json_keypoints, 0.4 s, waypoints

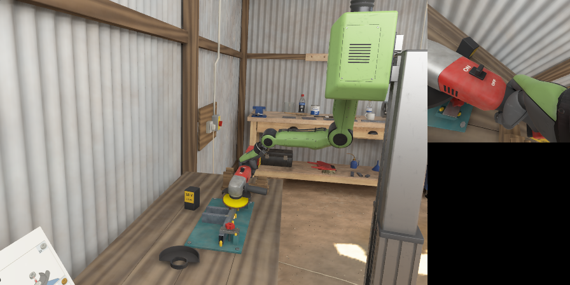R 456 -324 928, -3 -20 -98, 99 -14 -1, 2, tips 10 35 122, 21 54 121, 5 48 122, -12 61 121. Base. Camera 69 1144 1405, 35 -91 -21, -93 -36 2
{"arm": {"points": [459.9, -300.2, 1045.5, 445.3, -322.7, 928.1, 466.6, -325.7, 928.0], "thumb": [9.7, 34.9, 122.0], "index": [20.5, 54.5, 121.5], "middle": [4.6, 48.5, 121.9], "ring": [-12.3, 61.1, 120.7]}, "base": [0.0, 0.0, 0.000]}

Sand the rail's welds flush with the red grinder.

{"arm": {"points": [459.7, -298.7, 1050.8, 446.1, -320.3, 933.1, 465.9, -323.1, 933.0], "thumb": [11.8, 56.0, 114.6], "index": [20.3, 49.0, 119.6], "middle": [4.7, 46.6, 121.1], "ring": [-12.1, 58.7, 120.3]}}
